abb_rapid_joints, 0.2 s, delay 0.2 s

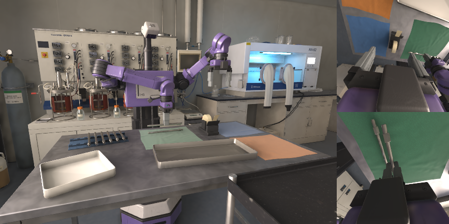R joints 107 14 73 103 -50 -89 22, 406 30 64, 0 0 -100, 100 -3 0, 9. L joints 151 42 39 89 -14 -110 63, 509 293 281, 0 0 -100, 0 -100 0, 94. Torso joints 715. Base. Camera 1364 -243 330, -94 28 -20, 29 96 0
T_ROB_R: MoveAbsJ [106.8,14.4,73.2,103.3,-50.4,-88.9,22.3], vmax, fine, tool0;
T_ROB_R: g_MoveTo 9.0;
T_ROB_L: MoveAbsJ [150.9,41.7,39.2,88.7,-13.8,-109.9,62.7], vmax, fine, tool0;
T_ROB_L: g_MoveTo 94.0;
Set_torso [714.9];
Set_base [0.0,0.0,0.0];

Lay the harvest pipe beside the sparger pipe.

T_ROB_R: MoveAbsJ [103.2,12.3,70.6,101.8,-55.8,-84.7,20.6], vmax, fine, tool0;
T_ROB_R: g_MoveTo 0.1;
Set_base [-0.1,0.0,0.0];
